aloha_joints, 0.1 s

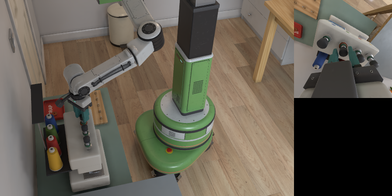R joints -100 82 106 89 -82 -74 156, 615 386 1011, 0 0 -100, -54 84 0, 34. Torso joints 595. Base. Camera 709 1486 2128, -24 -69 -69, -94 33 0
[-1.750, 1.430, 1.857, 1.559, -1.426, -1.289, 2.725, 0.37, 0.595, 0.000, 0.000, 0.000]

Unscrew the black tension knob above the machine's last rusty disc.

[-1.752, 1.429, 1.857, 1.559, -1.426, -1.288, 2.727, 0.00, 0.595, 0.000, 0.000, 0.000]
